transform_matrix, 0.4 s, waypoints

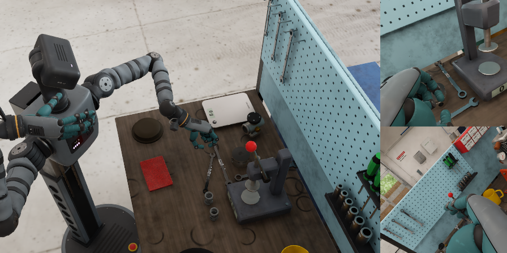R 258 -94 637, 6 98 -18, 100 -7 -4, 96, tips 15 -12 123, 21 106 124, 4 106 125, -13 107 122, -28 104 102. L 466 273 152, 36 -19 -91, -79 -58 -19, 6, tips 18 -32 107, 18 -62 108, 6 -43 74, -10 -40 66, -21 -39 60. Camera 921 -593 1481, -33 54 -77, 86 50 -2
right matrix: 0.056 0.997 0.061 0.258 0.173 -0.070 0.982 -0.094 0.983 -0.044 -0.176 0.637; gripper: 0.096; thumb: 0.015 -0.012 0.123; index: 0.021 0.106 0.124; middle: 0.004 0.106 0.125; ring: -0.013 0.107 0.122; little: -0.028 0.104 0.102
left matrix: 0.496 -0.789 0.362 0.466 -0.788 -0.584 -0.194 0.273 0.364 -0.189 -0.912 0.152; gripper: 0.006; thumb: 0.018 -0.032 0.107; index: 0.018 -0.062 0.108; middle: 0.006 -0.043 0.074; ring: -0.010 -0.040 0.066; little: -0.021 -0.039 0.060

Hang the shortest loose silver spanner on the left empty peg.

right matrix: 0.055 0.997 0.062 0.259 0.173 -0.070 0.982 -0.094 0.983 -0.043 -0.176 0.636
left matrix: 0.326 -0.943 0.061 0.478 -0.922 -0.331 -0.198 0.280 0.207 0.008 -0.978 0.046; gripper: 0.009; thumb: 0.018 -0.030 0.106; index: 0.018 -0.064 0.108
